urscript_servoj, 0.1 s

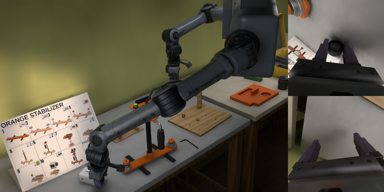R joints 70 60 -90 112 -78 -15 140, 395 -309 104, 0 0 -100, 0 100 0, 94. L joints 71 48 -107 47 -44 34 91, 573 451 29, 18 -41 -90, 18 91 -38, 41. Torso joints 517. Base. Camera 38 1618 1049, 24 -86 -46, -97 -24 -6
servoj([1.2291, 1.0549, -1.5685, 1.9614, -1.3576, -0.2664, 2.4488]) # right
rq_move(0) # right
servoj([1.2399, 0.8464, -1.8641, 0.8243, -0.7607, 0.5857, 1.5911]) # left
rq_move(143) # left
set_torso([0.517])
set_base([0.000, 0.000, 0.0000])

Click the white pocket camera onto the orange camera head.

servoj([1.2287, 1.0541, -1.5687, 1.9611, -1.3571, -0.2667, 2.4491]) # right
servoj([1.2515, 0.8644, -1.8574, 0.8529, -0.7691, 0.5717, 1.5914]) # left
rq_move(170) # left
set_base([0.000, 0.000, 0.0003])
